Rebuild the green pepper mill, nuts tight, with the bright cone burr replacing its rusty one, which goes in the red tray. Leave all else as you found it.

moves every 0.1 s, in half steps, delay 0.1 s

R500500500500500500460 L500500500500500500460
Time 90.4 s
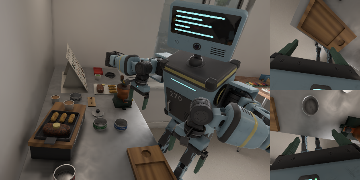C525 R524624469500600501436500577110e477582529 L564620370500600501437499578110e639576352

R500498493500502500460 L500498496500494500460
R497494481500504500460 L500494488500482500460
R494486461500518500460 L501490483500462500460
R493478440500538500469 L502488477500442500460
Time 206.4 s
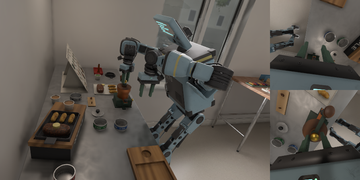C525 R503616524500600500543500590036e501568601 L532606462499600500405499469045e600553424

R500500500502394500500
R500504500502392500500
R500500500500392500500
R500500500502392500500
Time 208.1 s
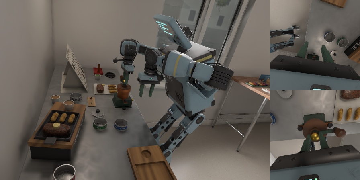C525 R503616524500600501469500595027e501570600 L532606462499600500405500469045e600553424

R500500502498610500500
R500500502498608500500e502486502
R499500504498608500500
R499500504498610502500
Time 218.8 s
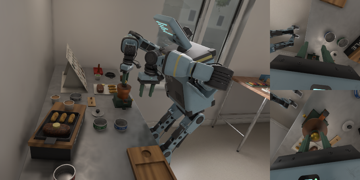C525 R503617524500600500474500403036e504556601 L532606462499600500405500469045e600553424

R500500500502392502500
R502502500502392502500
R502500500500392500500
R500500500502392500500
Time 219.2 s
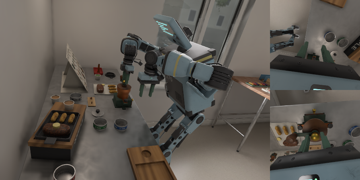C525 R503617524500600500553500415036e503560601 L532606462499600500405499469045e600553424

R498500500502394500500
R500502500502394500500e498508500
R500500500500392500500
R500500500500392500500
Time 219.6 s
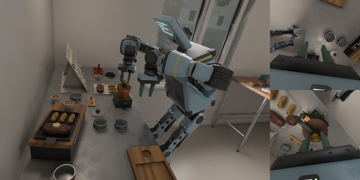C525 R503617524500600500598500480036e502563601 L532606462499600500405500469045e600553424

R500500500502392500500
R500500500502394500500
R500500500502394500500
R500500500500392500500
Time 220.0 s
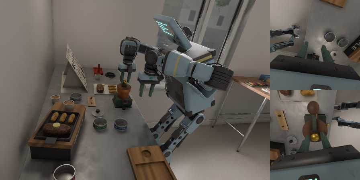C525 R503617524500600500582500558036e501567601 L532606462499600500405499469045e600553424

R500500500500392500500
R500500500502392500500
R502502500502394500500e500502500
R500500500502394500500
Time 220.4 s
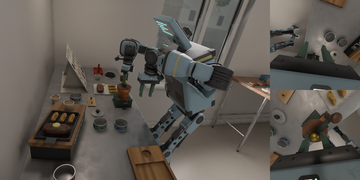C525 R503617524500600500514500599036e501570601 L532606462499600500405499469045e600553424

R500498500502392500500
R500500500500392500500
R500500500500392500500
R500502500502400500464
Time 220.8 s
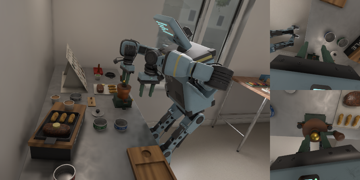C525 R503617524500600500438500578036e500571600 L532606462499600500405499469045e600553424

R500500498502438500500
R500500500500478500500
hold
hold
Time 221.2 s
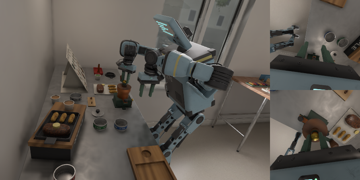C525 R503617524500600500413500549026e500572600 L532606462499600500405499469045e600553424

hold
R500500500500508500500
R500500500500544500500
R500500500500584500500
R500500500500604500500e502488502
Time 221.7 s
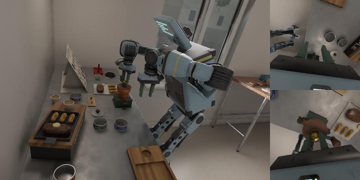C525 R503617524500600501426500568026e500572600 L532606462499600500405499469045e600553424

R500500500498606500500
R500500500498606500500
R500500502498606500500
R498500502498608500500
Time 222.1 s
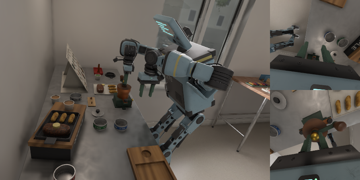C525 R503617524500600501498499600026e501570600 L532606462499600500405499469045e600553424

R500500502498608500500e502486502
R500500502498606500500
R499500504498606500500
R499500504498608502500
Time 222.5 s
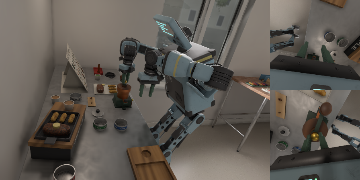C525 R503617523501600500570499571026e501568600 L532606462499600500405500469045e600553424

R499500504500608500500e503484507
R499500504500606500500
R499500504500606500500
R501500504500608500500
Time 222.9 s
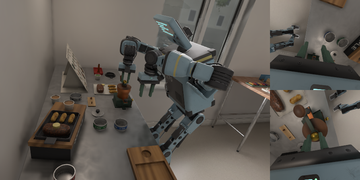C525 R503617523500600499600500498026e501565601 L532606462499600500405499469045e600553424

R501500504500608500500
R501500504498606500500e504482503
R501500504498606500500
R501500504498608498500
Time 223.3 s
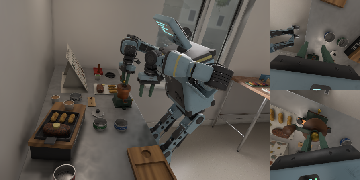C525 R503617523499600499568500426026e502562601 L532606462499600500405500469045e600553424

R501500504498608498500
R504500503498606498500e506480499
R502500502498600500500
R500500502500566500500
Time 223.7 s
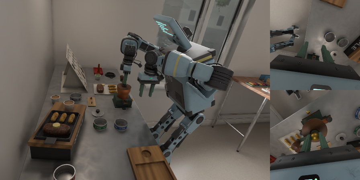C525 R503617524500600500495500400027e503559601 L532606462499600500405499469045e600553424

hold
hold
hold
R500500502500524500500
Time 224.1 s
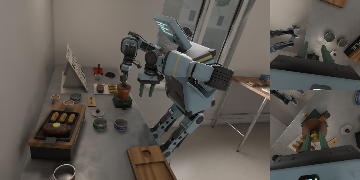C525 R503617523500600500476500403027e504557601 L532606462499600500405499469045e600553424

R500498502500548500500
R502498502500556500500
R502500502498558500500
R502500502498558500500
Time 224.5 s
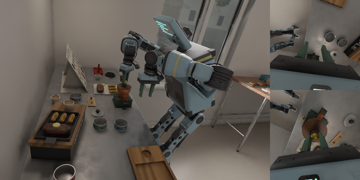C525 R503617524500600500446500416026e504556601 L532606462499600500405500469045e600553424

R500500502500558500500
R500500502500560500500e507484497
R502498500500556500500
R502498500500534500500
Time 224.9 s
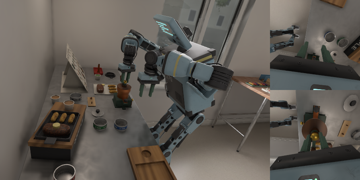C525 R503617524499600500416499445027e505553601 L532606462499600500405499469045e600553424

hold
hold
R500498500498502500515
hold
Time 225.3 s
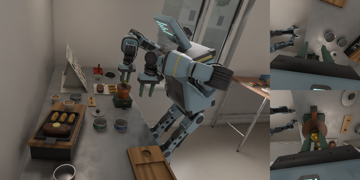C525 R503617524499600500411500454027e506552600 L532606462499600500405500469045e600553424

hold
hold
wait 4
R500498500
R500494500
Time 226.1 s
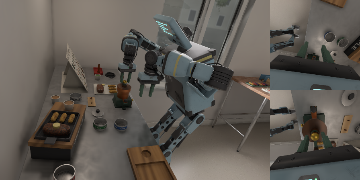C525 R503617524500600500411499454042e505552601 L532606462499600500405499469045e600553424

R500488500
R500478500
R499470504
R497462524502496500500
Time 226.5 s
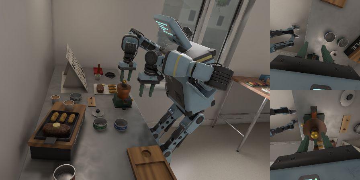C525 R503613524499600500411499454042e506551601 L532606462499600500405499469045e600553424

R495460548500490500500
R491468576500484500500
R487482597500482500500
R485492607500480498500
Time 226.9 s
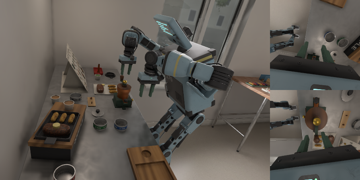C525 R501606536499600500415499447042e506548611 L532606462499600500405499469045e600553424

R485498605502478498500
R488502591502480500500e509508585
R491504576500486500500e512508574
R493504554500492500500
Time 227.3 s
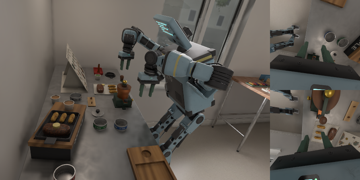C525 R498606558499600500424499435042e507550633 L532606462499600500405500469045e600553424

R496502532
R497502514
hold
hold
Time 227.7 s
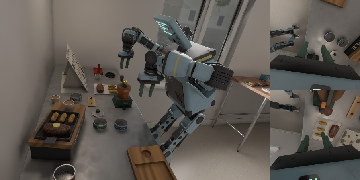C525 R497606564499600499426499433042e508551641 L532606462499600500405500469045e600553424

hold
hold
hold
R500502500
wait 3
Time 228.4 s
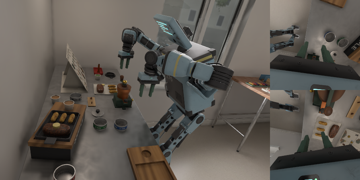C525 R497606564499600500426499433042e508551641 L532606462499600500405499469045e600553424

hold
hold
hold
hold
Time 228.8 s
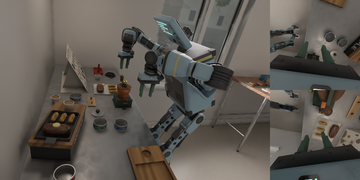C525 R497606564499600500426499433042e508551641 L532606462499600500405499469045e600553424

hold
hold
hold
hold
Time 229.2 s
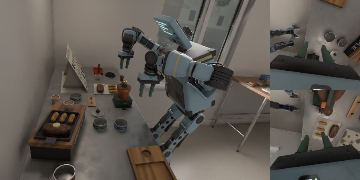C525 R497606564499600500426499433042e508551641 L532606462499600500405499469045e600553424

done
